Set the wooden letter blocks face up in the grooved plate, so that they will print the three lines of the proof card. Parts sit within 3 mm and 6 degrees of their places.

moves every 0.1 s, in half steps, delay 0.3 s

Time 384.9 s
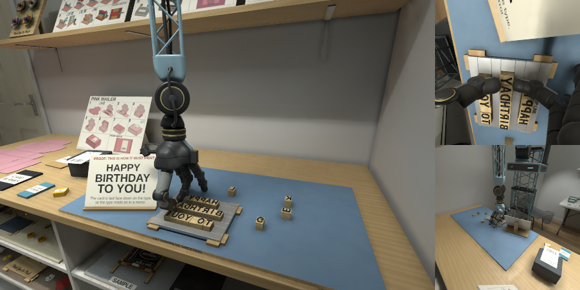C519 R469584379496599489538512592018t500477658i530613666m500518661r470613666e470400387

R502496499t500501500i500507494m500501499r500508494
R502478499t500498500i500505495m500503499r500505496
R500456500t500494500m500506500r500502498
R497436499504500500500t500490500i500503498m500510500r500501499
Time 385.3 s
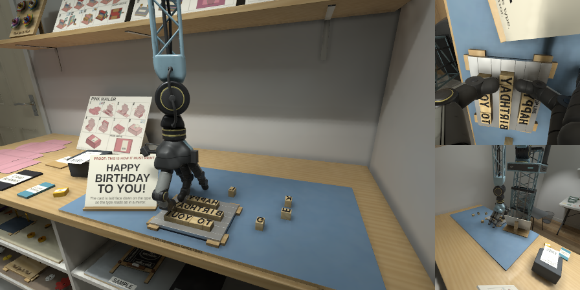C519 R469584379496599489537512592025t500475658i530621660m500522661r470622660e470400387

R500426496510500497500t500491500r500502498
R512424493511500496500m500505500r500504496e609424453
R524422489511500496500e590426448
R524428486511500496500e572434449
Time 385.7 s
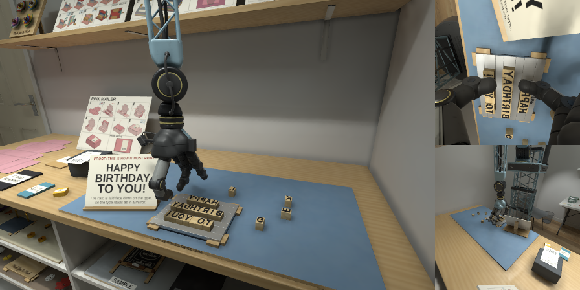C519 R468573379497600492538508592040t500468658i530625657m500531660r470622660e475388382

R526456485e553460465
R528480489e530482480
R518496495e512494493
R505500497500500500500r500504496e500498500
